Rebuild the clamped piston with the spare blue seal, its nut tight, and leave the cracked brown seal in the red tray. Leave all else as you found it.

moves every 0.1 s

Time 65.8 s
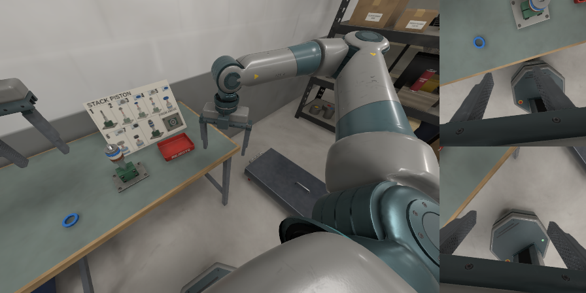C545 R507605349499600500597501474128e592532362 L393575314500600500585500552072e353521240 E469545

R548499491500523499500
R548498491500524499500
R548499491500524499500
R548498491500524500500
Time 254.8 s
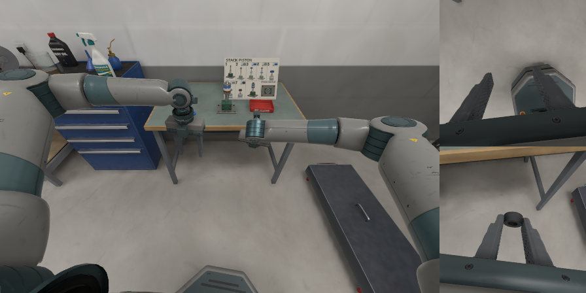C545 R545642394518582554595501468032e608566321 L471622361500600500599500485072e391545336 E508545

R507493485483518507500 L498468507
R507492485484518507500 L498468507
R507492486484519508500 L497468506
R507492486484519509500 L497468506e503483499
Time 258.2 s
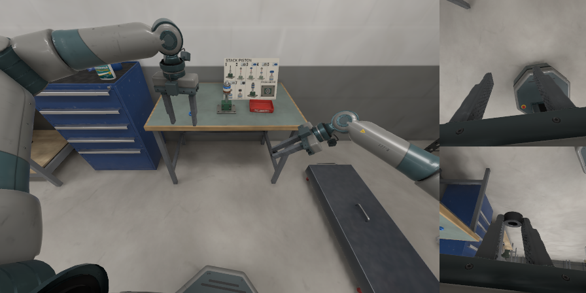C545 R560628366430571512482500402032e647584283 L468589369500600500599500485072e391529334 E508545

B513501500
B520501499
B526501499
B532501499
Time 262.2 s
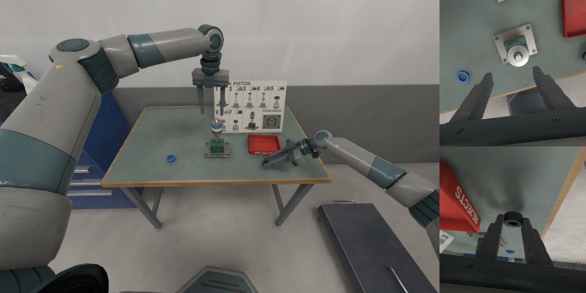C545 R556653372430570512482500402032e638596286 L494597397500600499599500485072e426533346 E508545

R498512501 L511521512
R499507499 L503514503
R498504499
R499502499 L499501499
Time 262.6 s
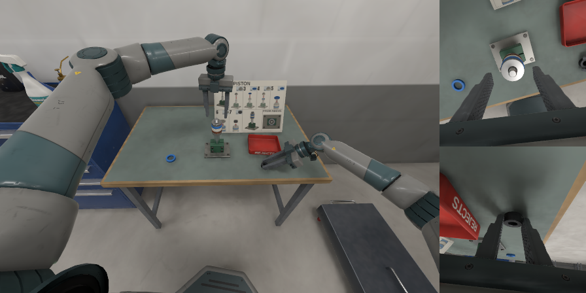C545 R556657372430570513482500402032e637598286 L498603400500600500599500485072e430537348 E508545

hold
R500501499
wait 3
L499499499
hold
hold
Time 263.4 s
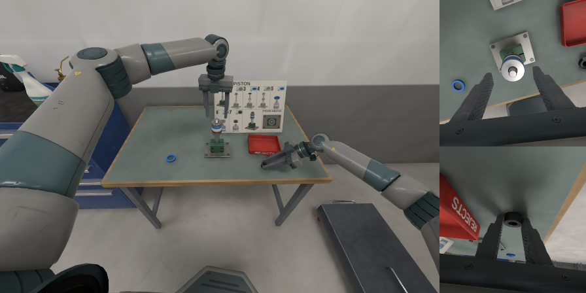C545 R556657372430570513482500402032e637598286 L498603400500600500599500485072e430537348 E508545

R500501499499500499528 L498506498
L498514498
R499496500499498497500 L499525497
R498491500499496493500 L499530498
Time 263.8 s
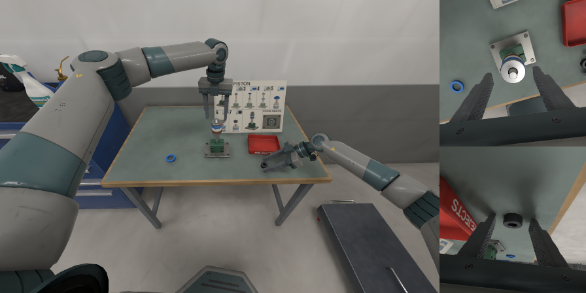C545 R556657372431571512482499402060e637598287 L497607400500600500599500485072e429539348 E508545

R498484500499493488500 L499528498
R499479499499491484500 L499522499e502512501
R499476499499490482500 L499511499
R499475498499489481500
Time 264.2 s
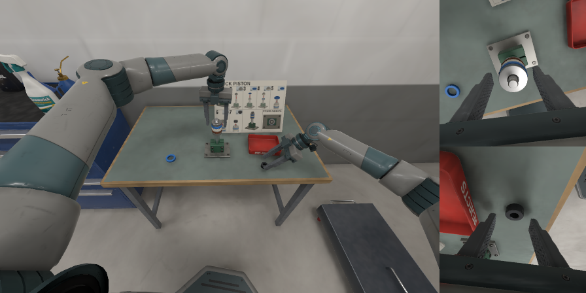C545 R556652372442581505491500400060e635590293 L497615399500600500599500485072e429543348 E508545

R499475499499489480500
R500475499499489480500
R499475499500489480500
R500475499501489480500 L499500499
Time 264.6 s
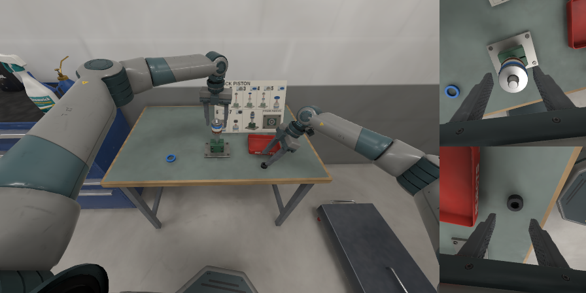C545 R556644372461592499504500400060e630580302 L497615399500600500599500485072e429543348 E508545

R500475499502489480500
R500475499502489480500
R500475499503489481500
R499476499503489481500
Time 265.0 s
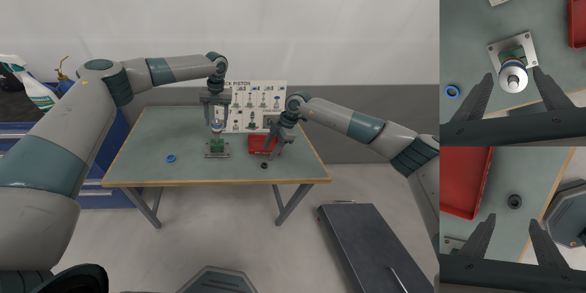C545 R556636372483598497517500401060e624571310 L497615399500600500599500485072e429543348 E508545

R500479499503491484500
R499483499503493487500
R500489499502495492500
hold
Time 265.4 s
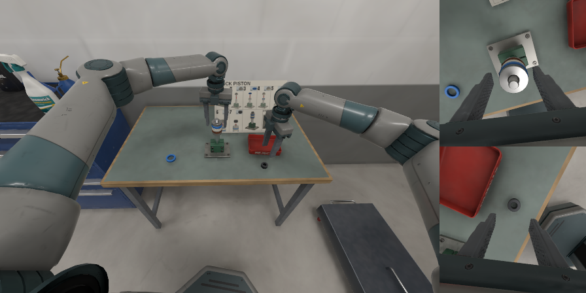C545 R556630372499600500526500403060e620564314 L497615399500600500599500485072e429543348 E508545

hold
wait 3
R499499498
R499500498
hold
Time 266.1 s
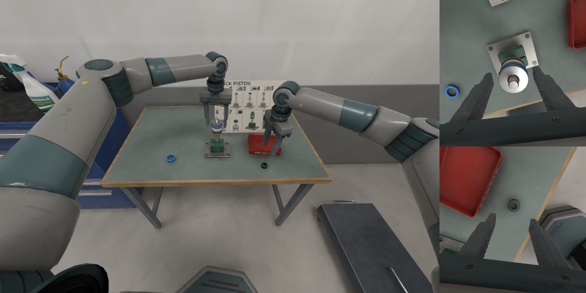C545 R556630372500600500527500404060e619564315 L497615399500600500599500485072e429543348 E508545

hold
hold
R499499499500500500512 L500499499500500500465
hold
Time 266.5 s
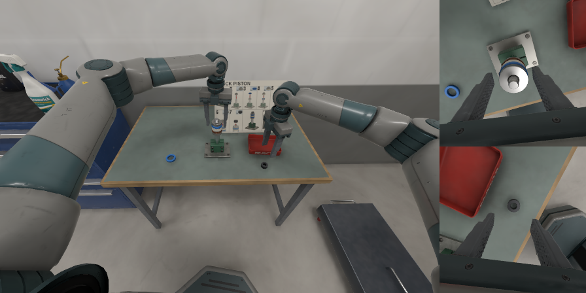C545 R556630372500600500527500404072e619564315 L497615399500600500599500485054e429543348 E508545

hold
hold
L499498498
L499494498
L499488498
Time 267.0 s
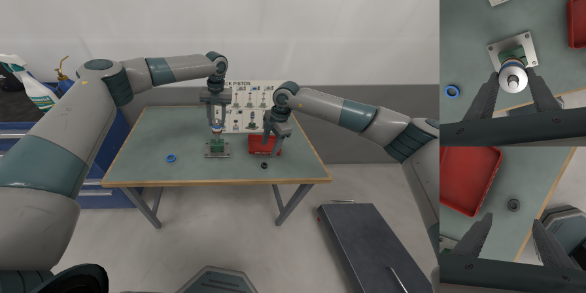C545 R556630372500600500527500404072e619564315 L497615399500600500599500485049e429543348 E508545

L500477499
R499498499 L500467499
R495497501 L499460499
R489494505 L498460499
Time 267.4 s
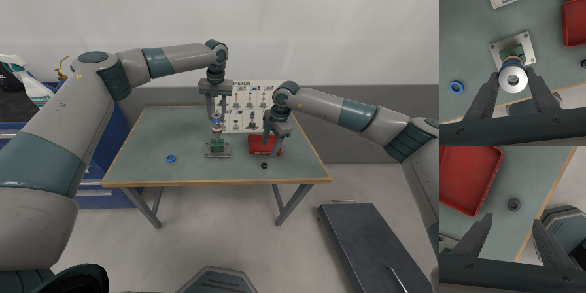C545 R555630372500600500527500404072e619564315 L497605399500600500599500485049e429539348 E508545

R478489514 L491468500e499483497
R468484523 L482479501
R459478530 L468495503
R455475534 L457509504
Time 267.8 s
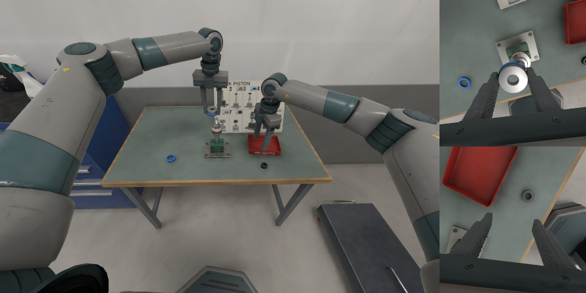C545 R545625380500600500527500404072e609561321 L491599400500600500599500485049e426534347 E508545

R453472536 L448524506
R452471536 L445533506
R450470533 L444539506e463522493
R449471530 L445543506
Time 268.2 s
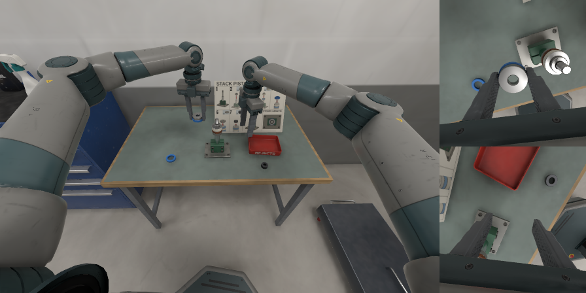C545 R529615392500600499527499404072e590555328 L473610403500600500599500485049e413541344 E508545

R447472525 L448545505
R445474521 L450548505
R442480515 L453550505
R442487509 L456552505e480527493
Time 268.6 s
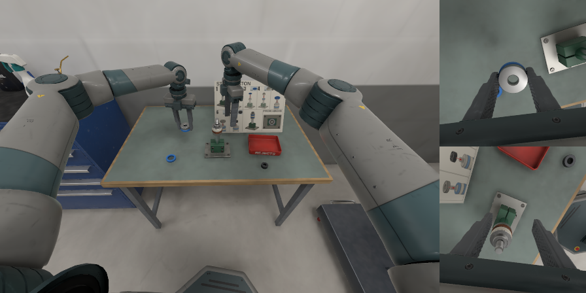C545 R511608399500600499527499404072e566549332 L457627405500600499599500485049e402549341 E508545

R450501502 L461555504
R462514497 L467555503
R479526496 L476552502
R491532497 L485544501
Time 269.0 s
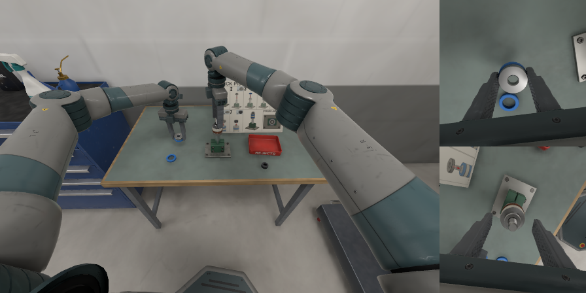C545 R499612399500600500527500404072e551549332 L446646406500600499599500485049e397558339 E508545

R499529498 L493533500
R501521498 L497521499
R501511498 L500510499
R501504498 L501503498
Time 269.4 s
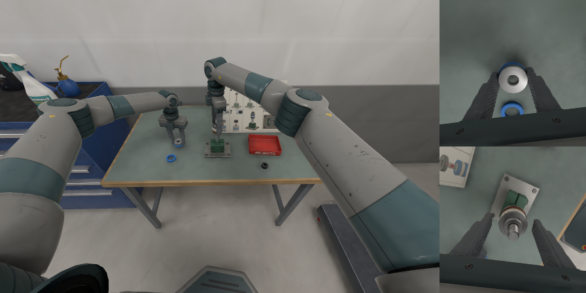C545 R498620399500600500527500404072e551554332 L444654406500600500599500485049e397564338 E508545

hold
hold
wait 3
R502499497
R503498497 L502497499
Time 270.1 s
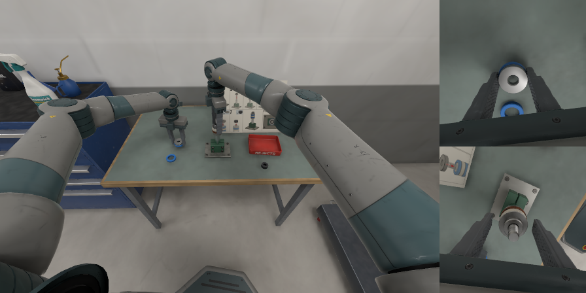C545 R498620399500600500527500404072e551555332 L444654406500600500599500485049e397564339 E508545

hold
hold
hold
hold
R501499498500500500463 L501502498
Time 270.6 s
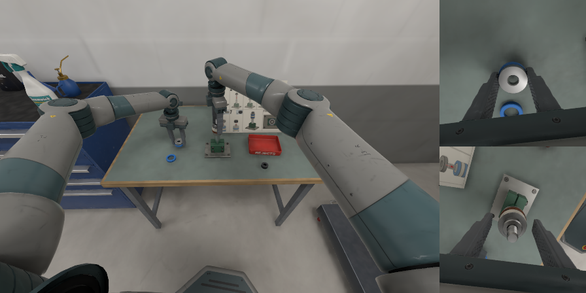C545 R498620399500600500527500404072e552555332 L445653407500600500599500485049e398564339 E508545

R501498498 L501506498
R501492498 L501510498
R501484498 L501511499
R501469498 L500510499e507506502
